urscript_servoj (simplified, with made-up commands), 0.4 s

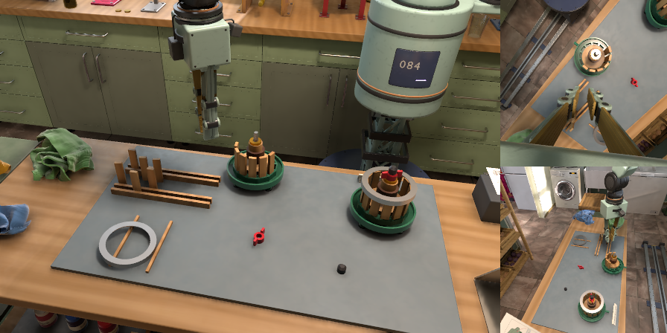R joints 42 47 103 1 31 16, 608 -511 177, -1 2 -100, 85 53 0, 22. Torso joints 149. Camera 1368 -293 687, -77 -12 -62, -17 99 1
servoj([0.7273, 0.8118, 1.8063, 0.0181, 0.5391, 0.2743])
rq_move(223)
set_torso([0.149])

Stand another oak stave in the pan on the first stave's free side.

servoj([0.7962, 0.9020, 1.6259, 0.0088, 0.6130, 0.4383])
